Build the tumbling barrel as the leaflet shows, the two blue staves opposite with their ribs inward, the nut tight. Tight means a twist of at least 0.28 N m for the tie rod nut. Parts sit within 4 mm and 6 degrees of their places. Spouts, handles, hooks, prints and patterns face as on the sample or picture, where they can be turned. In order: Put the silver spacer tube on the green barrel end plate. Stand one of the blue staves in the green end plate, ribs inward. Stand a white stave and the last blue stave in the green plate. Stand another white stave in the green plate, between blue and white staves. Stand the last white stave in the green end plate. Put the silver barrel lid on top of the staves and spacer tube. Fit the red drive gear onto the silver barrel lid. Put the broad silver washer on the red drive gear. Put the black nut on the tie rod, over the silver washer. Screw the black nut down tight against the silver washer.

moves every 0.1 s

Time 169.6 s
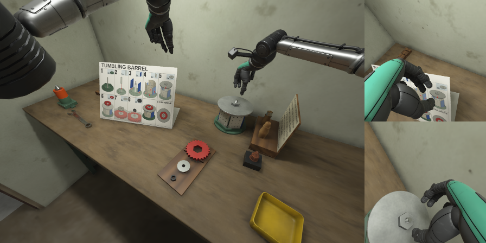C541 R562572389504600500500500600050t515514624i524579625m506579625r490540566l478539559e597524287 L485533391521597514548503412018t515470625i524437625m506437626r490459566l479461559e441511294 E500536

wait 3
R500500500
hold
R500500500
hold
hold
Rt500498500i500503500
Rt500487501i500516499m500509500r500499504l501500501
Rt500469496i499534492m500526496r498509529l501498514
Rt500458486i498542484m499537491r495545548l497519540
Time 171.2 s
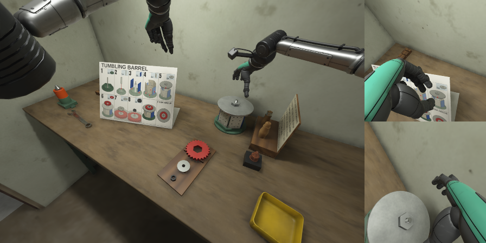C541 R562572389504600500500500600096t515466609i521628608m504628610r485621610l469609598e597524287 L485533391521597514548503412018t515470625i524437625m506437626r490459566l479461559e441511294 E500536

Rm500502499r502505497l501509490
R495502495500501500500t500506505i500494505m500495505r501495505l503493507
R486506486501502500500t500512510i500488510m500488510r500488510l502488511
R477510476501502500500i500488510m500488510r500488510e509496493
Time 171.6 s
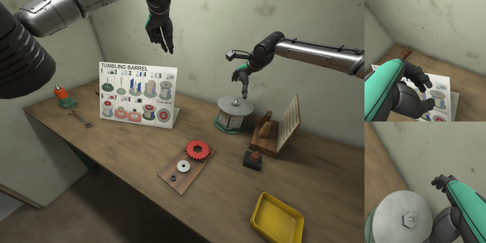C541 R559574386504600500501499600096t515470612i521624612m504625613r488624611l472615594e598524286 L485533391521597514548502412018t515470625i524437625m506437626r490459566l479461559e441511294 E500536

R469513469500503501500t500509506i500488509m500488509r500489507l500495504e508496493
R464515465500503501500t500505503i500493504m500494504e505499496
R462516463500503501500t500504502i500495502m500495502r500496502e503501498
R462517463500503501500t500504502i500498501e500500500
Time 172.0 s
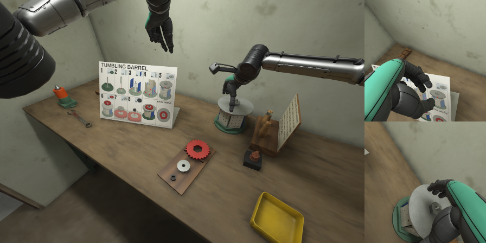C541 R544580371503600501506499600096t515479618i521612620m504614621r488613618l472610598e601523284 L485533391521597514548503412018t515470625i524437625m506437626r490459566l479461559e441511294 E500536

R463517463499503501500t500499500i500498501m500498501e496500503
R463515464499503501500t500502499i500494502m500497501e492499506
R462516463500503501500t500497499i501500500m500500501
R462518463500504501500t500501501m500501500
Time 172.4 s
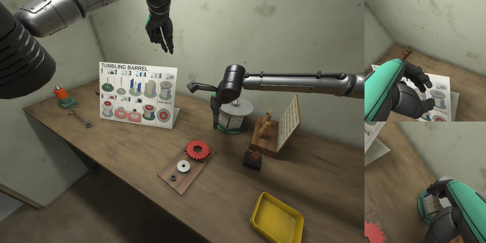C541 R528588355502600501510499599096t515481618i521609622m504611622r488613618l472610598e598524286 L485533391521597514548502412018t515470625i524437625m506437626r490459566l479461559e441511294 E500536

R463518464499504502500t500501501i500503499
R468524469499503501500
R477533477e483510512
R486535487e487511509
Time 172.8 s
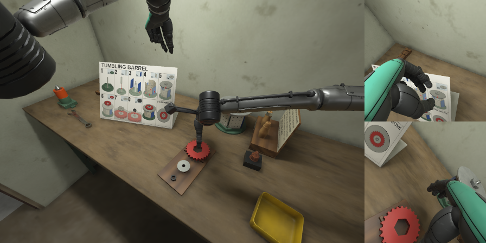C541 R515598341501600500515499599096t515482619i521611621m504613622r488613618l472610598e591527292 L485533391521597514548503412018t515470625i524437625m506437626r490459566l479461559e441511294 E500536

R494529495500500501500
R499518499
R501508499
hold
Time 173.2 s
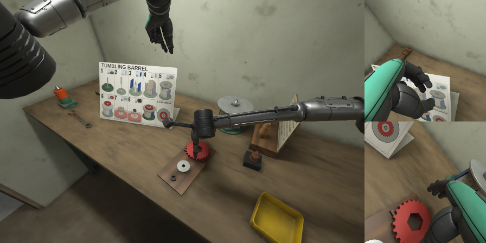C541 R513607340500600500515500599096t515482619i521612621m504613622r488613618l472610598e589531293 L485533391521597514548503412018t515470625i524437625m506437626r490459566l479461559e441511294 E500536

hold
hold
R500508499
R500516498499500500500
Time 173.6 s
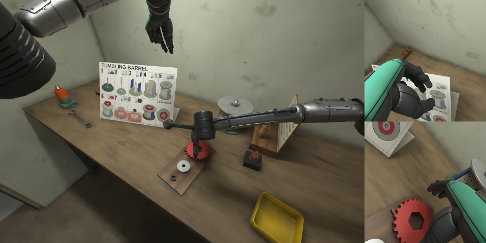C541 R514609340500600500515500599096t515482619i521612621m504613622r488613618l472610598e589532293 L485533391521597514548503412018t515470625i524437625m506437626r490459566l479461559e441511294 E500536

R500518498
R500515499
R500513499
R500511500e496504502
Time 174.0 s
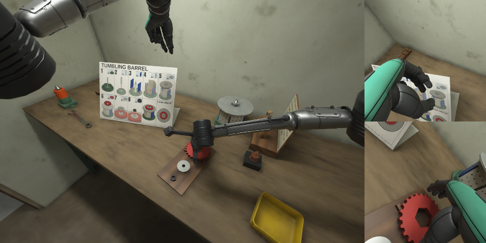C541 R513616339500600499515501599096t515482619i521612621m504613622r488613618l472610598e588536294 L485533391521597514548503412018t515470625i524437625m506437626r490459566l479461559e441511294 E500536

R501507500e498500501
hold
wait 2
Rt500502501i500498501m500497501r500498502l500497502
Rt500504503i500496503m500494503r500496503l500495503
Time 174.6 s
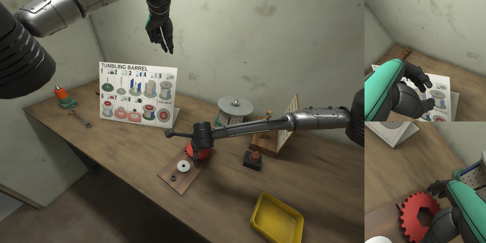C541 R514618339500600499515501599096t515482620i521611621m504612622r488612619l472610598e587536294 L485533391521597514548503412018t515470625i524437625m506437626r490459566l479461559e441511294 E500536

Rr500495503l500495503
Rt500505503i500494503m500495502r500493502l500496503
Rt500507502i500493502m500495500r500493501
Rt500506502i500494502m500495500
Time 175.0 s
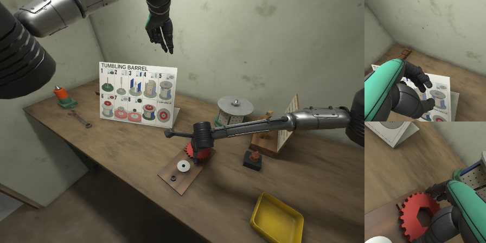C541 R514618339500600499515501599096t515487623i521606624m504606625r488606622l471605602e587536294 L485533391521597514548503412018t515470625i524437625m506437626r490459566l479461559e441511294 E500536

Rt500503501m500495500r500496500l501497502
Rt500497499m500494500r500496500
Rt500501500i500497501m500499500r500494500l500495503
Rt500508502i500495501m500499500l500495503
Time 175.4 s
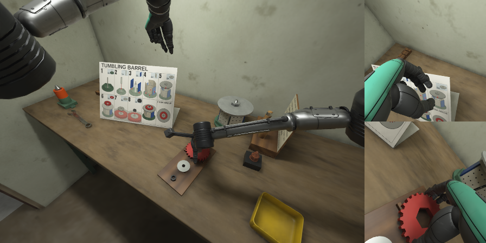C541 R514618339500600499515501599096t515488623i521601626m504601625r488597622l472600605e587536294 L485533391521597514548503412018t515470625i524437625m506437626r490459566l479461559e441511294 E500536

Rt500515504i500493502m500499501
Rt500516504i500493502m500497501
R500498500t500517503i500490501m500494500l500499500
R500486500i500488501r500498500l500499501
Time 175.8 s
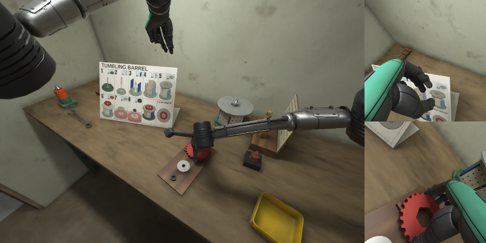C541 R514617339500600499515501599095t515490624i521600626m504601625r488597622l473594607e587536294 L485533391521597514548503412018t515470625i524437625m506437626r490459566l479461559e441511294 E500536

R500471501t500516503m500494500
R505459505500499500500i499491501
R510454509500497500500r500498500e515478490
R517455516500493500500e519477486
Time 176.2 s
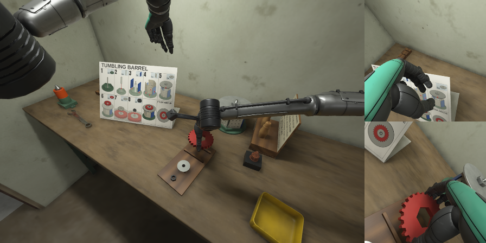C541 R517599342500600500511500599095t515490624i521599625m504600625r488596622l472594607e592529291 L485533391521597514548502412018t515470625i524437625m506437626r490459566l479461559e441511294 E500536

R522459522500490499500
R525461525500489499500
R525462525500489500500
R526463526500489500500
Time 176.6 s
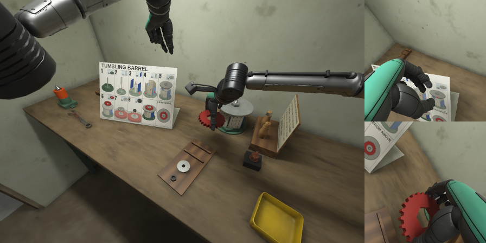C541 R527582353500600500495500600095t515490624i521599625m504600625r488596622l472594607e600523284 L485534391521597514548502412018t515470625i524437625m506437626r490459566l479461559e440511294 E500536

R527465527500489500500
R530471530500488500500
R533479532500487500500e505499495
R535490534500485500500e501503499
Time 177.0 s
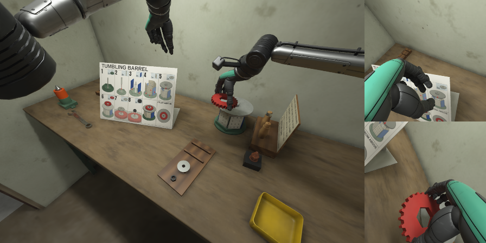C541 R540571367500600499476500597095t515490624i521599625m504600625r488596622l472594607e604522281 L485534391521597514548503412018t515470625i524437625m506437626r490459566l479461559e441511294 E500536

R536499536500485500500
R536507536500485499500
R535510535501485499500
R529515529501487500500t498516503r500497500
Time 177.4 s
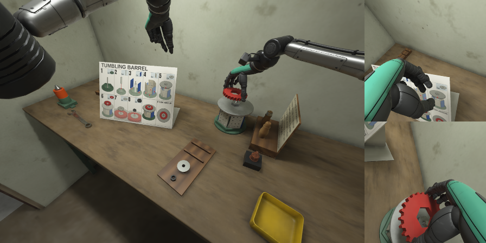C541 R555574383500600499456501590095t515490624i521599625m504600625r487596622l472594607e602527284 L485533391521597514548503412018t515470625i524437625m506437626r490459566l479461559e441511294 E500536

R522517522501490500500
R514518513501494499500
R506518505
R502511501
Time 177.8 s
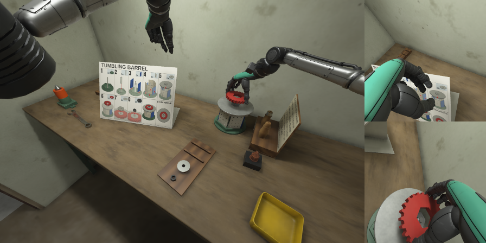C541 R560582388500600500449500586095t514490624i521599625m504600625r487596621l472594607e598532288 L485533391521597514548503412018t515470625i524437625m506437626r490459566l479461559e441511294 E500536

hold
hold
hold
hold
R500501500
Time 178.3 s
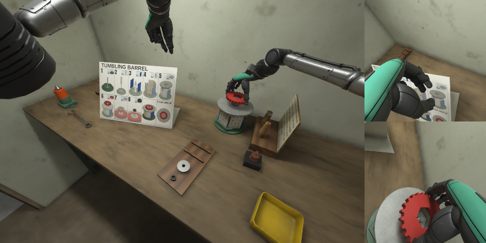C541 R560583388500600500449500586095t514490624i521599625m504600625r487596621l472594607e598533288 L485533391521597514548503412018t515470625i524437625m506437626r490459566l479461559e441511294 E500536

R500504500500500499500
R499505500501501498500t500516504
R499504500501501498500
R500504500501500498500
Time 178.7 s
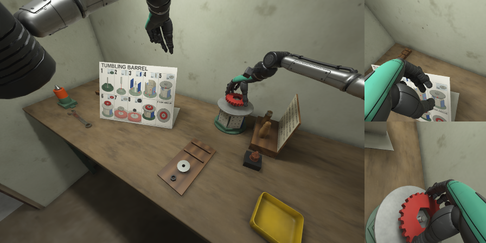C541 R560585388503600501450500587095t514490623i521599625m504600625r487596621l472594607e598533288 L485533391521597514548503412018t515470625i524437625m506437626r490459566l479461559e441511294 E500536

R500505500
R500505499500500499500
R500505499
R500505500
